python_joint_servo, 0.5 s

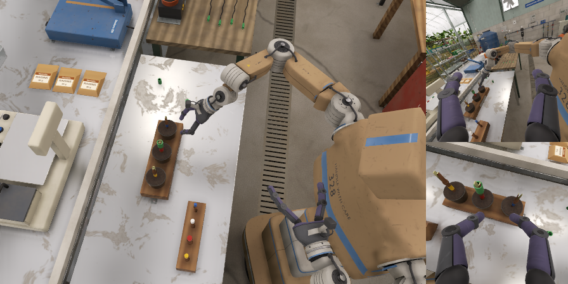R joints 89 65 -82 101 -63 -24 -148, 536 -430 198, 64 -4 -77, -7 -100 0, 46, tips 0 -31 146, 0 31 147. L joints 80 36 -36 134 -46 5 -172, 279 -12 509, 4 -100 -7, -97 -2 -25, 126, tips 0 75 146, 0 -74 147. Torso joints 506. Base. Camera 580 273 1387, -11 -46 -88, -99 16 4
right.servo_j([1.559, 1.132, -1.436, 1.755, -1.101, -0.420, -2.576])
right.gripper.move(0.046)
right.move_thumb(0.000, -0.031, 0.146)
right.move_index(0.000, 0.031, 0.147)
left.servo_j([1.390, 0.636, -0.623, 2.339, -0.797, 0.094, -2.999])
left.gripper.move(0.126)
left.move_thumb(0.000, 0.075, 0.146)
left.move_index(0.000, -0.074, 0.147)
torso.move(0.506)
base.move(0.000, 0.000, 0.000)

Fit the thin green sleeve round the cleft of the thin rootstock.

right.servo_j([1.546, 1.208, -1.430, 1.817, -1.090, -0.402, -2.598])
right.move_thumb(0.000, -0.032, 0.146)
left.servo_j([1.391, 0.633, -0.625, 2.336, -0.798, 0.092, -3.001])
